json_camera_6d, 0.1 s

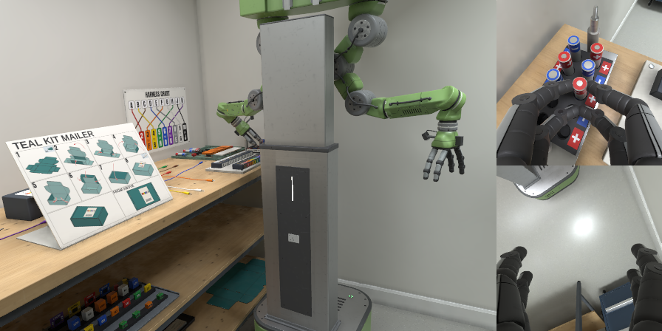R 681 27 1242, 5 97 22, 87 -15 47, 126, tips 18 -74 147, 18 74 147, -18 74 147, -18 -74 147. L 53 -126 1959, 71 67 23, 3 29 -96, 13, tips 18 15 146, 18 -14 146, -18 -5 145, -18 5 145. Base. Camera 370, -5 -97 -22
{"right": {"position": [0.681, 0.027, 1.242], "rotation": [-0.495, -0.165, 0.853, 0.867, -0.151, 0.474], "gripper": 0.126, "thumb": [0.018, -0.074, 0.147], "index": [0.018, 0.074, 0.147], "middle": [-0.018, 0.074, 0.147], "ring": [-0.018, -0.074, 0.147]}, "left": {"position": [0.053, -0.126, 1.959], "rotation": [0.703, -0.686, -0.185, 0.034, 0.293, -0.956], "gripper": 0.013, "thumb": [0.018, 0.015, 0.146], "index": [0.018, -0.014, 0.146], "middle": [-0.018, -0.005, 0.145], "ring": [-0.018, 0.005, 0.145]}, "base": [0.000, 0.000, 0.000]}

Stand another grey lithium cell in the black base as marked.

{"right": {"position": [0.681, 0.027, 1.242], "rotation": [-0.495, -0.165, 0.853, 0.867, -0.151, 0.474], "gripper": 0.126, "thumb": [0.018, -0.074, 0.147], "index": [0.018, 0.074, 0.147], "middle": [-0.018, 0.074, 0.147], "ring": [-0.018, -0.074, 0.147]}, "left": {"position": [0.052, -0.123, 1.960], "rotation": [0.705, -0.685, -0.185, 0.035, 0.294, -0.955], "gripper": 0.000, "thumb": [0.018, 0.001, 0.141], "index": [0.019, 0.005, 0.138], "middle": [-0.018, 0.013, 0.136], "ring": [-0.018, -0.013, 0.136]}, "base": [0.000, 0.000, 0.000]}
